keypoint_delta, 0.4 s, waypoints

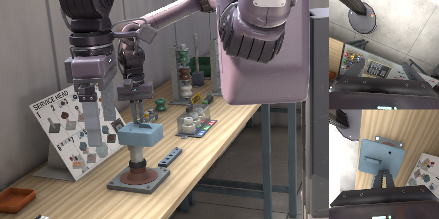R -130 560 1698, 1 100 0, -100 1 7, 9. L -123 283 840, 0 100 0, -9 0 -100, 110. Base. Camera 1590, -2 30 95, 100 8 0

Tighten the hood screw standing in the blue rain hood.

R500500500482501485517500514 L501500500499500501499499501 B500500500
